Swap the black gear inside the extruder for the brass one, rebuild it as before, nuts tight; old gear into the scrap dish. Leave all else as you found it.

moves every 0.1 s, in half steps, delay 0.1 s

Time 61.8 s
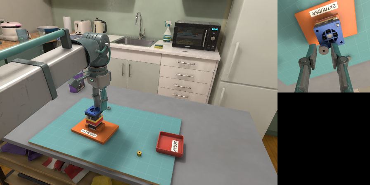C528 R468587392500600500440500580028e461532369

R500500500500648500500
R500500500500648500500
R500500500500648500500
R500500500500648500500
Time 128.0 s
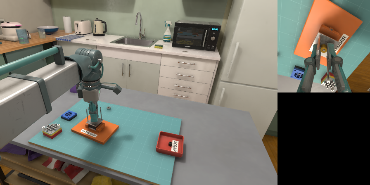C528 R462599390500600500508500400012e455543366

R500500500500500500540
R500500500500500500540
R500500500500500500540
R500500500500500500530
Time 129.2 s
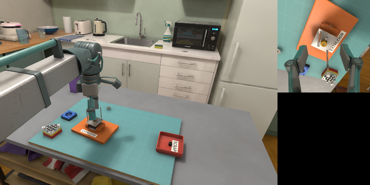C528 R462590390500600501508501400063e455535366

R443440490499520501500
R415476484500532500500
R391510481500540500500
R379528478500542500500
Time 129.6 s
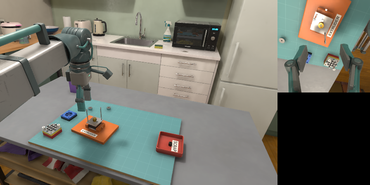C528 R453583388500600500496500400063e449529365

R374538478500544500500
R375546477500548500500
R388552481500544500500
R408558483499534501500
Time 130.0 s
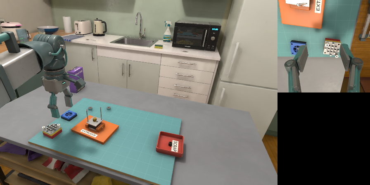C528 R431590384501600500468500405063e428536359

R436556488499522501500
R463546492500514503500
R483530497501508501500
R493518499
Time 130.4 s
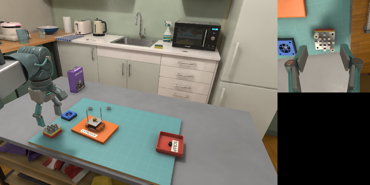C528 R422598383500600500458500409063e421543358

R497508500500502500500
hold
hold
R501512499
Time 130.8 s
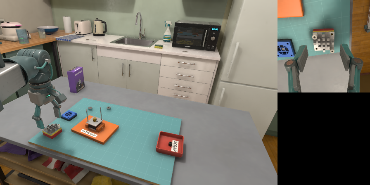C528 R422599383500600500457500410063e421543358

R501526499
R500544500
R500554500
R500554500
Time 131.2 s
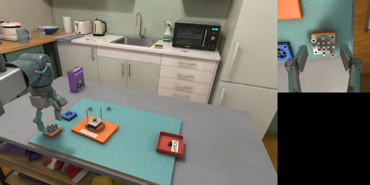C528 R422605383500600500457500410063e421548358

R500546500
R500530500
R500516500
hold
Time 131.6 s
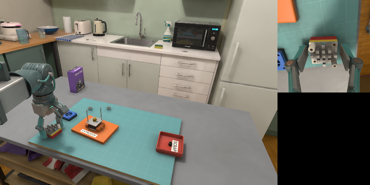C528 R422611383500600500457500410063e421553358

hold
hold
R500500500500502500479
hold
hold
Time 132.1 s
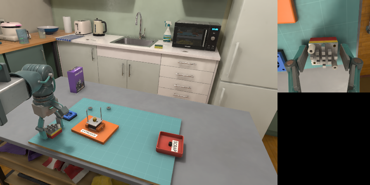C528 R422611383500600500457500410059e421553358

hold
hold
hold
R500498500
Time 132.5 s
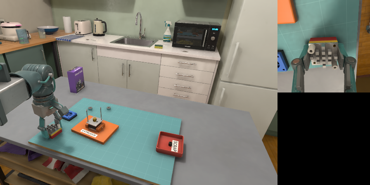C528 R422611383500600500456500410047e421553358

R500488500500500500493
R500472500500500500504
R507444501
R517420503
R538400506
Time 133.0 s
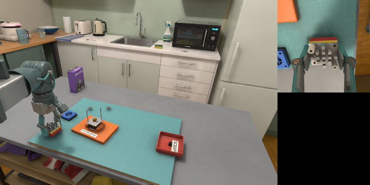C528 R422608383500600500456500410047e421550358

R562392510
R589400517
R609416519
R626434522
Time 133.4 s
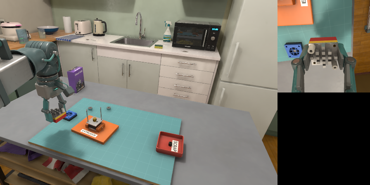C528 R433589385500600500456500410047e433534360

R633448523
R626464522
R612480519
R581498514
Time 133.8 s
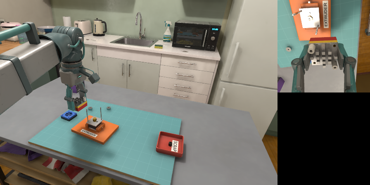C528 R454581388500600500456500410047e450528365

R551512508
R524516504500498500500
hold
R504506501
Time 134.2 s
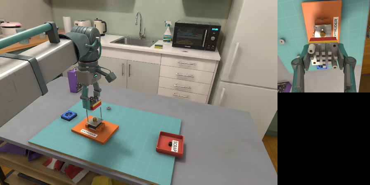C528 R462582390500600500457500410047e455529366

hold
hold
hold
hold
R500504500
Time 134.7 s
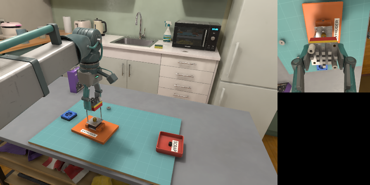C528 R462583390500600500457500410047e456530366

R500508500
R500512500
R500514500
R500514500
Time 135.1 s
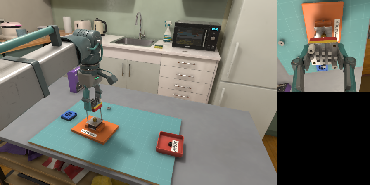C528 R462585390500600500457500410047e456531366

R500514500
R500514500
R500514500
R500514500
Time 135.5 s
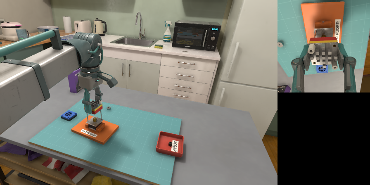C528 R462587390500600500457500410047e456533366

R500514500
R500516500
R500516500
R500516500
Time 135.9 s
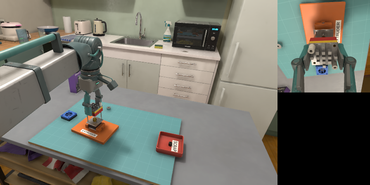C528 R462590390500600500457500410047e456535366

R500514500
R500514500
R500514500
R500514500
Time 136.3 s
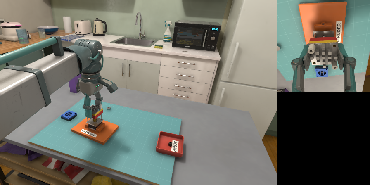C528 R462592390500600500457500410047e456537366

R500514500
R500514500
R500516500
R500516500
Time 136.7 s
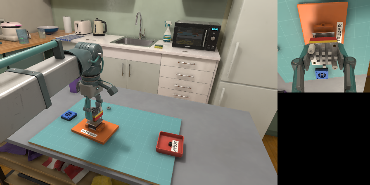C528 R462595390500600500457500410047e456540366

R500516500
R500514500
R500514500
R500514500
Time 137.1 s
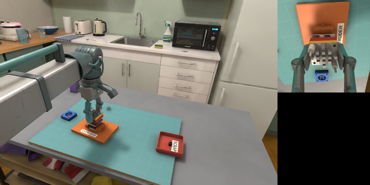C528 R462598390500600500457500410047e456542366

R500514500
R500514500
R500512500
R500510500
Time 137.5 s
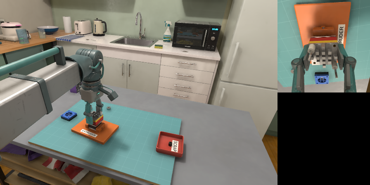C528 R462600390500600500457500410047e456544366

hold
hold
R500500500
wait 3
R500500500500500500516
hold
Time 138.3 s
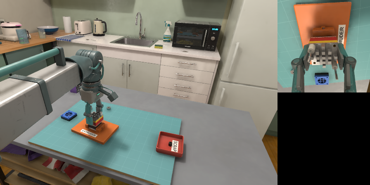C528 R462600390500600500457500410047e456544366

hold
hold
hold
hold
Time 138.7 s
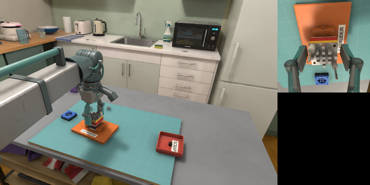C528 R462600390500600500457500410063e456544366

hold
R500494500
R500482500
R500458500
R499434499
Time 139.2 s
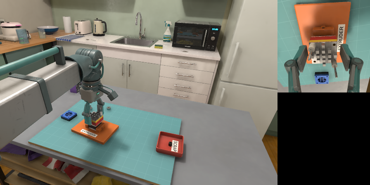C528 R462598390500600500457500410063e456543366

R486418506
R469414517
R441440535
R416480549
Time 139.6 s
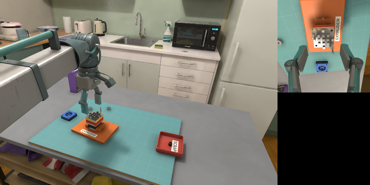C528 R460586392500600500457500410063e454533367

R396514561
R388536564
R391550564
R396562558
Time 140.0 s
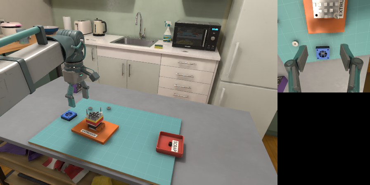C528 R441589402500600500457500410063e438534378

R415572548
R434576536
R459568525
R479552513
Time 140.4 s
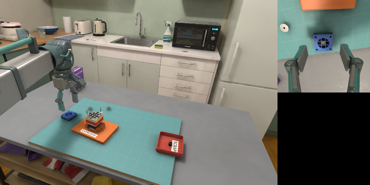C528 R429600409500600500457500410063e428544384

R492534506
R496518501
hold
hold
